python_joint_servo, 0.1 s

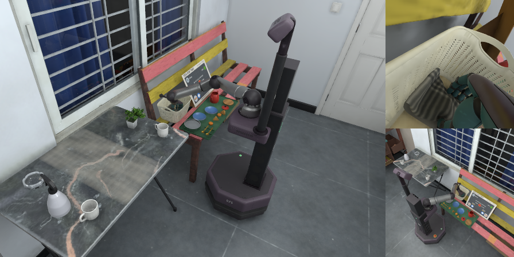R joints 27 98 66 53 -117 83 121, 681 -131 517, 0 -1 -100, 8 -100 1, 54, tips 15 13 124, 21 81 125, 4 83 125, -12 82 122, -27 84 109. Torso joints 501. Base. Camera -202 1465 1771, 32 -72 -62, -89 -45 7
arm.servo_j([0.477, 1.712, 1.151, 0.932, -2.038, 1.444, 2.115])
arm.gripper.move(0.054)
arm.move_thumb(0.015, 0.013, 0.124)
arm.move_index(0.021, 0.081, 0.125)
arm.move_middle(0.004, 0.083, 0.125)
arm.move_ring(-0.012, 0.082, 0.122)
arm.move_little(-0.027, 0.084, 0.109)
torso.move(0.501)
base.move(0.000, 0.000, 0.000)

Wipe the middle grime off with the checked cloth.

arm.servo_j([0.478, 1.714, 1.153, 0.933, -2.035, 1.441, 2.114])
arm.gripper.move(0.047)
arm.move_thumb(0.015, 0.017, 0.124)
arm.move_index(0.021, 0.077, 0.125)
arm.move_middle(0.004, 0.079, 0.125)
arm.move_ring(-0.012, 0.077, 0.122)
arm.move_little(-0.027, 0.080, 0.109)
